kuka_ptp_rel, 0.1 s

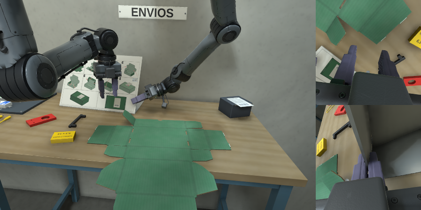R joints 31 42 -82 66 -12 39 59, 428 -151 59, 21 89 -41, 79 -40 -47, 7. L joints -12 -4 -31 112 -47 -106 -99, 274 -3 167, 6 0 -100, -11 99 0, 40. Torso joints 689. Base. Camera -491 109 435, 85 -36 -38, -38 -92 3

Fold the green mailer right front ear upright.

R: PTP_REL {A1 0.55, A2 -1.57, A3 -0.03, A4 -0.83, A5 -0.32, A6 -0.67, A7 -0.11}
R: GRIP(0.3)
